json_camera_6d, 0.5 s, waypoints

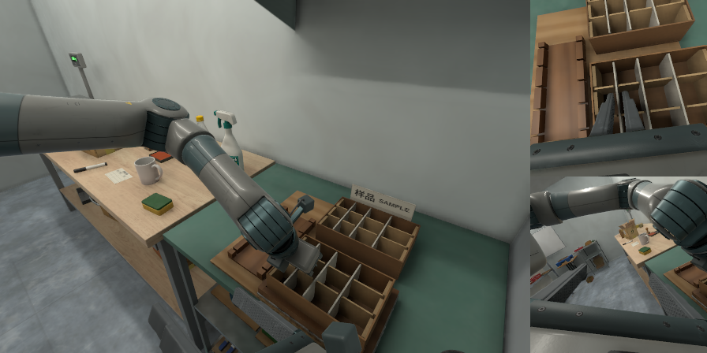R -85 184 368, -71 -22 67, 65 18 74, 128. L 94 215 628, 36 53 77, 76 31 -57, 17. Camera 573, -4 -86 -51
{"right": {"position": [-0.085, 0.184, 0.368], "rotation": [0.285, -0.959, -0.013, 0.646, 0.182, 0.741], "gripper": 0.128}, "left": {"position": [0.094, 0.215, 0.628], "rotation": [0.536, -0.792, 0.291, 0.764, 0.310, -0.566], "gripper": 0.017}}

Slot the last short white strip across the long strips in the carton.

{"right": {"position": [-0.086, 0.184, 0.368], "rotation": [0.277, -0.961, -0.020, 0.653, 0.173, 0.737], "gripper": 0.128}, "left": {"position": [0.092, 0.172, 0.603], "rotation": [0.534, -0.796, 0.284, 0.764, 0.311, -0.565], "gripper": 0.017}}
